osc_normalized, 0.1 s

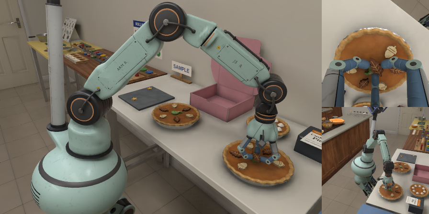R 348 -421 61, 0 -1 -100, 2 100 -1, 29, tips 0 -22 132, 20 11 132, -20 11 132. Base. Camera -281 -710 564, 55 71 -45, 79 -62 -1

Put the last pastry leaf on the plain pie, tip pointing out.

[-0.007, -0.087, -0.043, 0.000, 0.000, 0.000, 0.80, 0.000, 0.000, 0.000, 0.000, 0.000, 0.000, 0.000, 0.000, 0.000, 0.000, 0.000, 0.000]
